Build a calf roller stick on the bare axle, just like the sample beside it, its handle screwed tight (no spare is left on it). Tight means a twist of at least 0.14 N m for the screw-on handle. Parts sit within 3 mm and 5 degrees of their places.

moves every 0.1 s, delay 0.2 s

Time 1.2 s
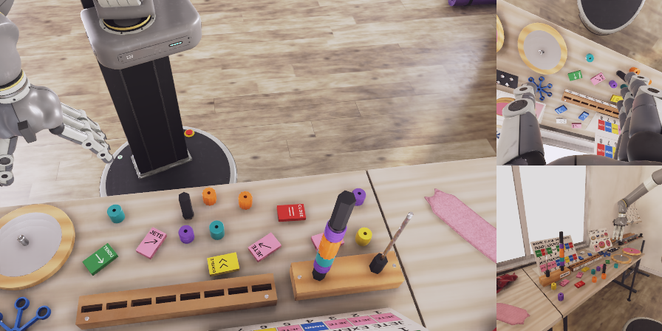C553 R408650363500600500590500543152t500408676i530590678m500590678r470590678e420537451

hold
Ri500503499r500503499
Ri500513494r500513494
Ri500520490r500520490
Ri500527483r500527483
Ri500521485r500521485
Ri500514489r500514489
Ri500507494r500507494
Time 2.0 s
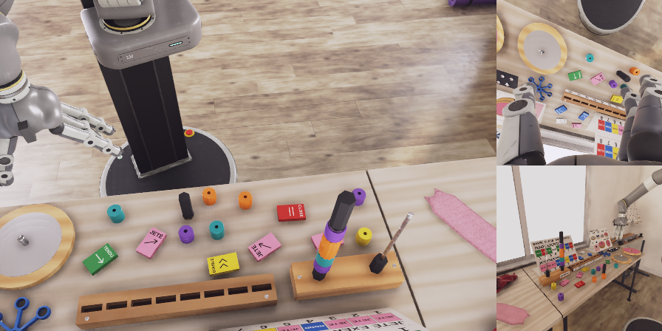C553 R408650363500600500590500543152t500407676i530615665m500590678r470615665e420537451

hold
hold
R500498500
R500494500e500494500
R500489500e500488500
R500485500e500483499
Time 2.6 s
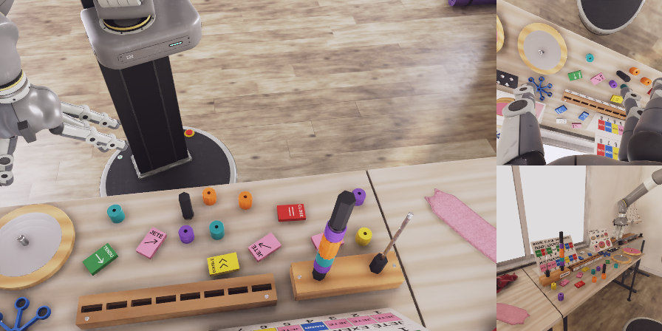C553 R408650363500600500590500543152t500407676i530625657m500590678r470625657e420537451

R500480500e500480500
R500475500e500479502
R500475500e500479502
R500478500e500479501
R500478500e500479500
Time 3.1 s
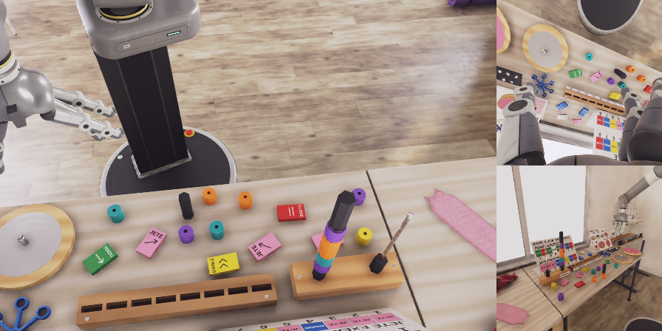C553 R408640363500600500590500543152t500407676i530625657m500590678r470625657e420528451

R500479500e500479500
R500479500e500479500
R500480500e500480500
R500481500e500480500
R500480500e500480500
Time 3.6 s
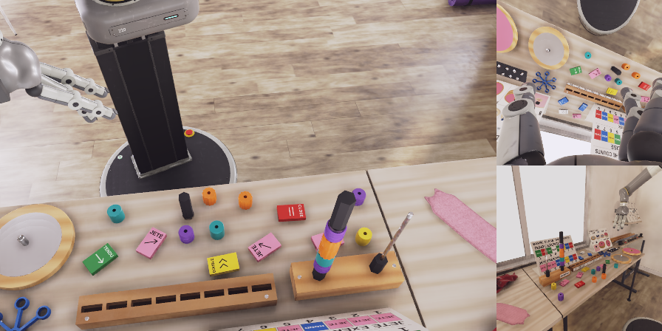C553 R408627363500600500590500543152t500407676i530625657m500590678r470625657e420516452

R500480500e500480500
R500480500e500480500
R500480500e500480500
R499481500e500480500
R499481500e500480500
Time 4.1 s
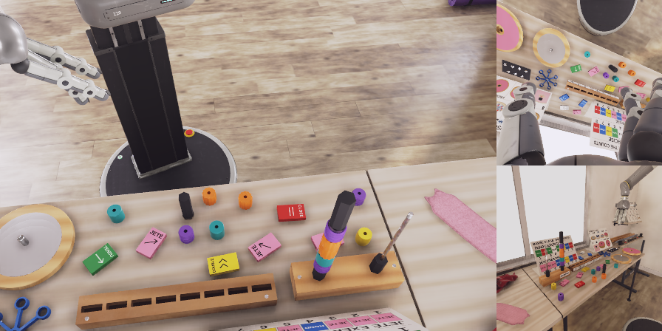C553 R408616363500600500590500543152t500407676i530625657m500590678r470625657e420504452

R500481500e500480500
R500480500e500480500
R500481500e500480500
R500484500e500481498
R500490501e501485498
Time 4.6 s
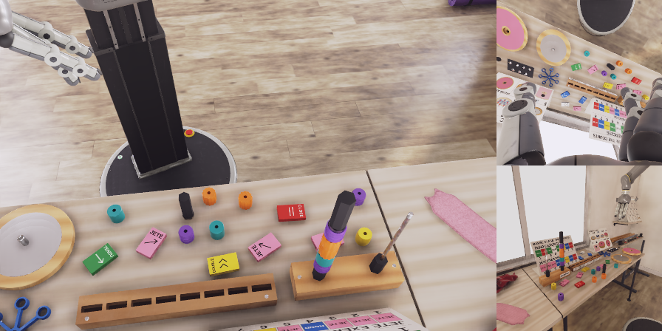C553 R408605363500600500590500543152t500407676i530625657m500590678r470625657e420493451

R501495500e501492499
hold
R500499500
hold
hold
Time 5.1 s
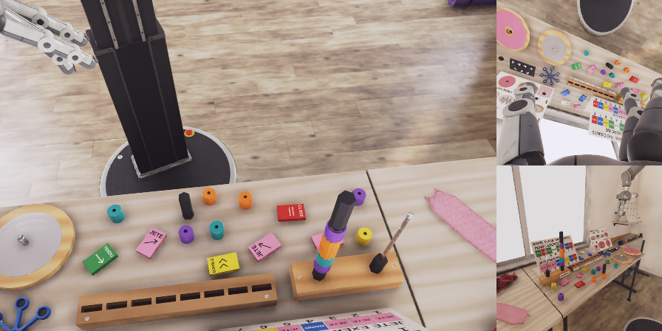C553 R408600363500600500590500543152t500407676i530625657m500590678r470625657e421487451

hold
B500500504
B500500514
B500500527
R502500500 B500500540
B500500550
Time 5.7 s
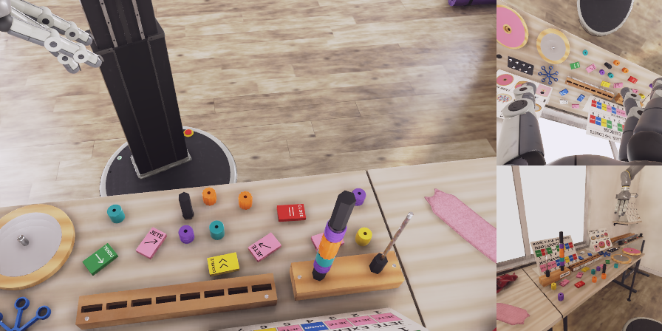C553 R412600363500600500589500546152t500407676i530625657m500590678r470625657e421487451

B500500559
B500500566
B500500571
R501499501 B500500574
B500500574
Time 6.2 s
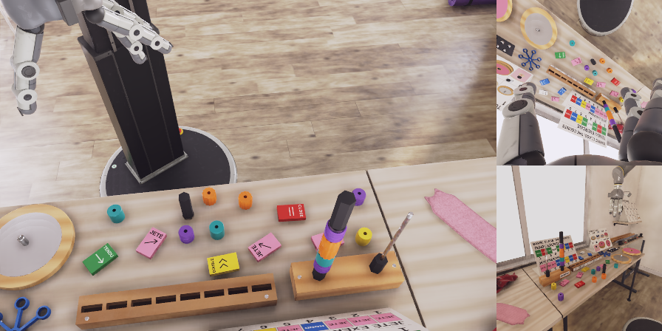C553 R442600366500600500577500564152t500407676i530625657m500590678r470625657e431487454

B500500571
B500500567
B500500562
B500500553
R499500500 B500500543
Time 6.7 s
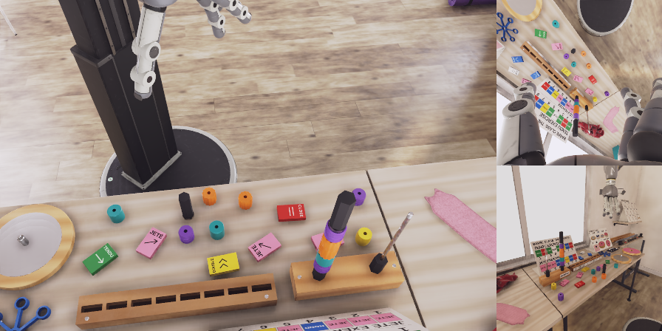C553 R477600380500600500556500583152t500407676i530625657m500590678r470625657e443487461

B500500532
R499500499 B500500519
R499500499 B501500507
R499500499 B509500500
B524500499
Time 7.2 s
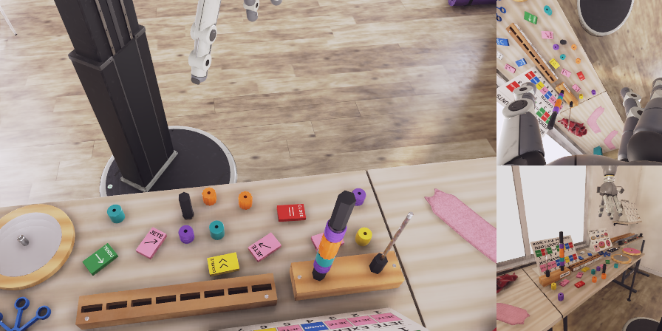C553 R492600389500600500545500589152t500407676i530625657m500590678r470625657e448487466

R503501498 B538500499
B548500500
B553500500
B553500500
B549500500
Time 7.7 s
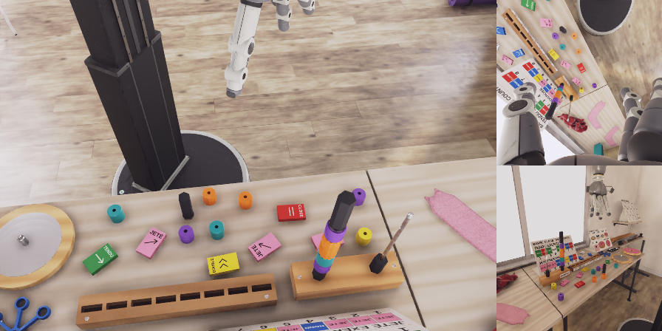C553 R508600380500600500545500589152t500407676i530625657m500590678r470625657e462487459

B540500500
B527500500
B512500500
hold
hold
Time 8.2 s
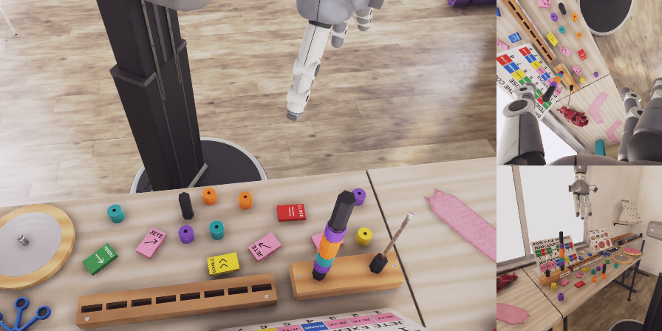C553 R528601370500600500545500589152t500407676i530625657m500590678r470625657e483487448

hold
hold
hold
hold
R503510503499502498500t500503500m500497500
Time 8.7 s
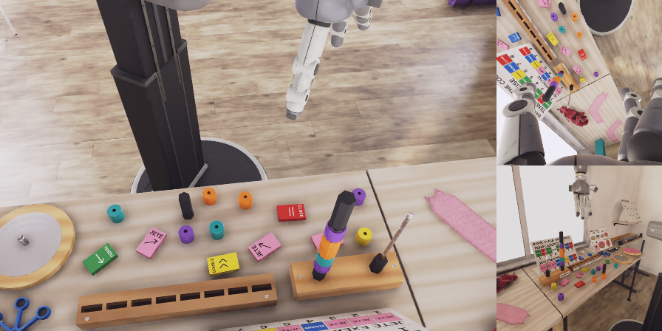C553 R527600370500600500545500589152t500407676i530625657m500590678r470625657e484487448

R509522505498504497500t500512500m500489500
R513532508497505496500m500489500
R515538510496507494500t500510499m500490499
R516543511496508492500t500508499m500490499
R518546512495508492500t500507500m500489500
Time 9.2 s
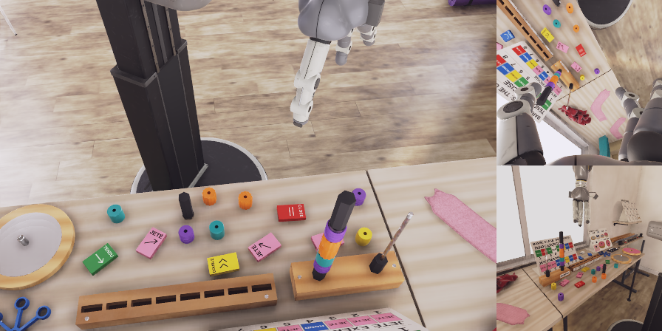C553 R532611373505600497551500586137t500418676i530625657m500579679r470625657e485488447

R519547512495508493500t500507500m500488500
R519547513494508493500t500507500m500488500
R519547513494509492500t500507500m500488500
R518547513494509492500t500507500m500488500
R518547513493508493500t500508499m500488500
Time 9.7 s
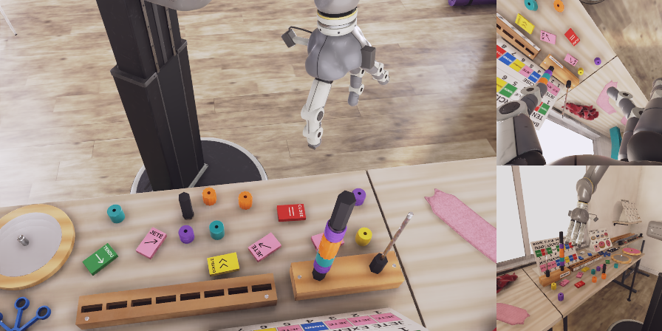C553 R542637379516598486565500576109t500429676i530625657m500561678r470625657e494492441

R519548513493508493500t500509500m500488500
R520548513493508493500t500510500m500488500
R520547513493508494500t500510500m500490500e528535475
R520547513493508494500t500510500m500495500e531540477
R519548513493508494500t500509500m500497500e534544481
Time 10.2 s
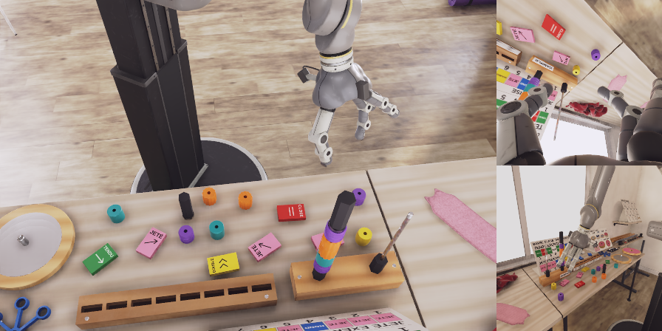C553 R553664385524593471577500564079t500440676i530625657m500543678r470625657e509505430

R519547514493508494500t500511500e537549488
R519546513493508495500t500511500e537550495
R517541511493507496500t500502499i500499501m500494499r500499501e533547500
R514534510494506496500t500509498i500495505m500482496r500495505
R511524507495504497500t500502500i500501500m500498500r500501500
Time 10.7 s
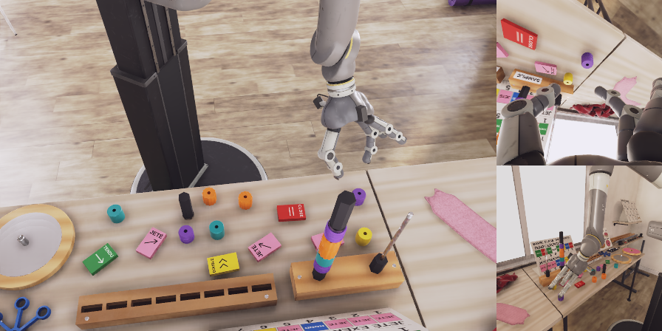C553 R563690391526586456586500550061t500455676i530625657m500539678r470625657e528530422

R507516505497502498500t500511499i500497503m500492499r500497503
R503509503498501499500t500501501i500502498m500510502r500502498
R501503501
hold
Ri500503497r500503497
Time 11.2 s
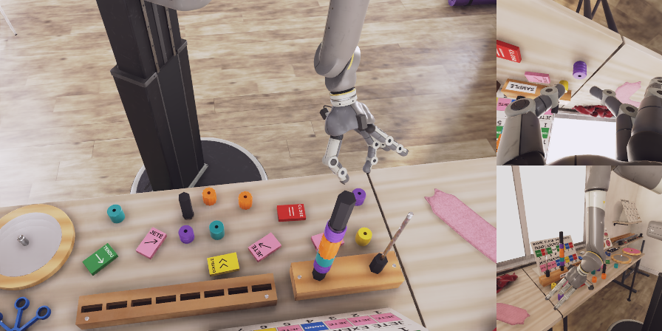C553 R567700394526582449589500545048t500461675i530622659m500533677r470622659e538545424

hold
hold
R504509493
R507518487i500504496r500504496
R507526485e502526489
R506530488e502530489
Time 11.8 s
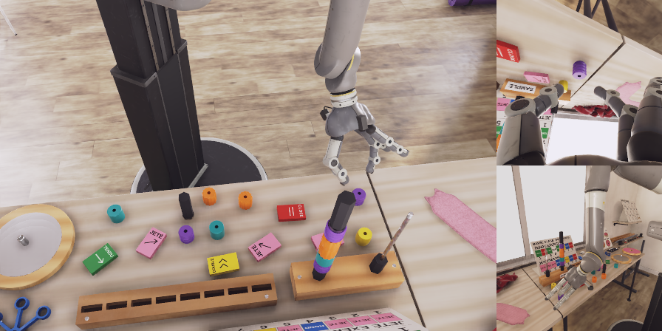C553 R568701393526582448589500545055t500459676i530622659m500538678r470622659e539547424

R504526493e502526492
R502517498
R500508500
hold
hold
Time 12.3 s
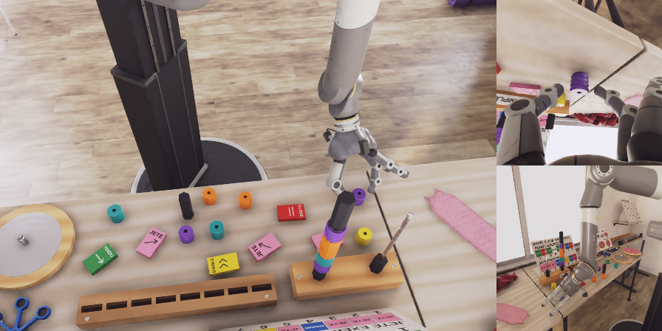C553 R571715388526582448589500545055t500459676i530622659m500538678r470622659e540561420

R500500500
Rt500504500i500503498m500496500r500503498
Rt500512500m500488500
Rt500512500m500488500
Rt500513500m500488500
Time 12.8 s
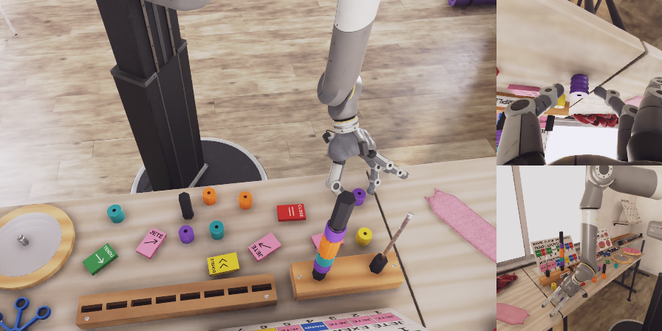C553 R571716387526582449589500545054t500460676i530623659m500537678r470623659e540561420

Rt500502499m500498499
Rt500504499i500497503m500493498r500497503
Rt500507497i500493506m500487496r500493506
Rt500510497i500493506m500485495r500493506
R500498500i500492506m500487496r500492506
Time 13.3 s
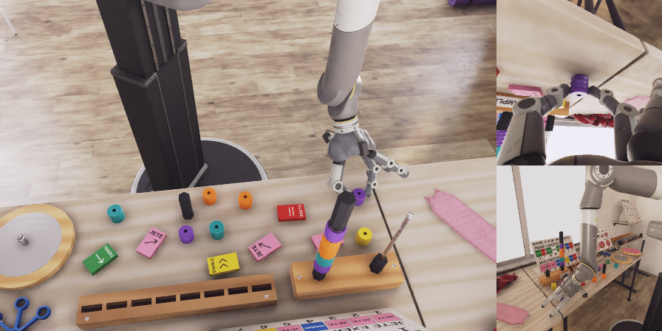C553 R571716387526582449589500545032t500471676i530624657m500526678r470624657e540561420

R500489500t500510497i500492506m500486496r500492506
R499478500i500492506r500492506
R498466498i500492505r500492505
R496458495500501500500i500492505r500492505e489458505
R493454491500505500500i500492505r500492505e486455507
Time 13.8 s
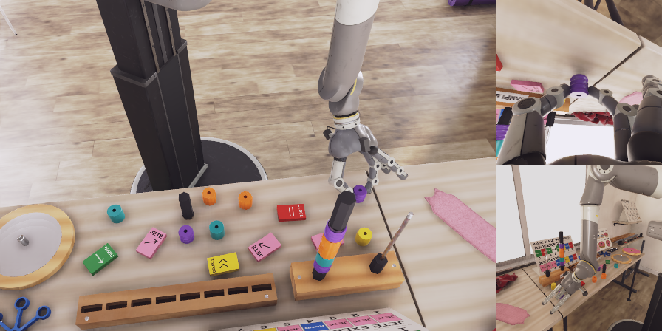C553 R571711387526582449589500545030t500472675i530612667m500525678r470612667e540556421

R490452487500508501500i500492505r500492505e486455512
R488452485500509501500
R487453484500509500500
R486454483500509500500
R486453483500510501500e483462522
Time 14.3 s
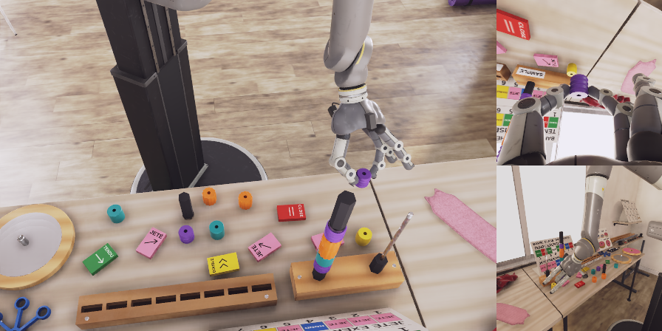C553 R566685382521582446593500536029t500472675i530600674m500525678r470600674e532532426

R487453483500510501500e483465524
R487455484500509500500
R489461486500508500500
R490467488500507501500
R493476491500505501500
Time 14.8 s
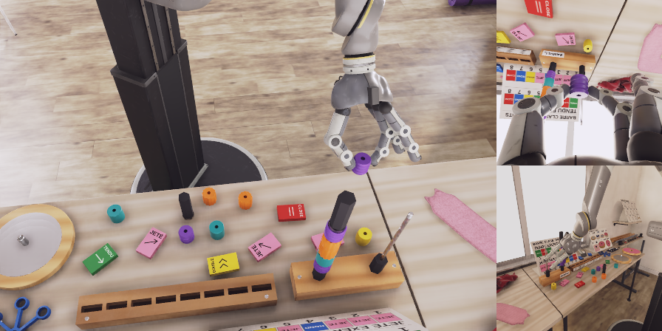C553 R558659373512582444598499520029t500472675i530599675m500525678r470599675e522511437

R496484494500503501500
R498493496
R499498498499501500500
hold
hold
